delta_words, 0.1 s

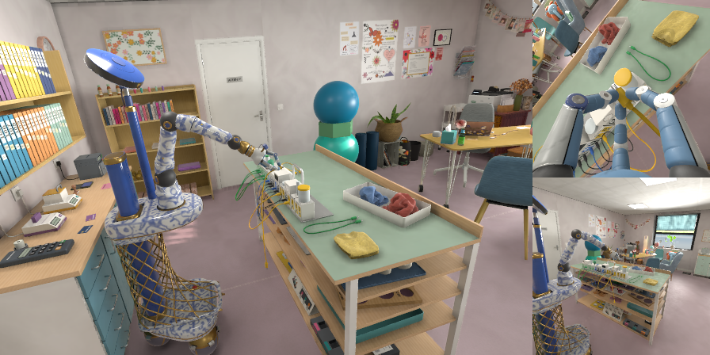R 18 485 1397, 81 58 -2, -54 74 -41, 14, tips 0 -13 144, 15 8 146, -14 7 146. Base. Camera 1660, -3 36 93, 100 8 0

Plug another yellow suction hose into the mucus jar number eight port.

R right 7 down 59 away 4 tipaway 7 ccw 3 tipleft 5 close 14t500501500i492497497m509499496 B500500500
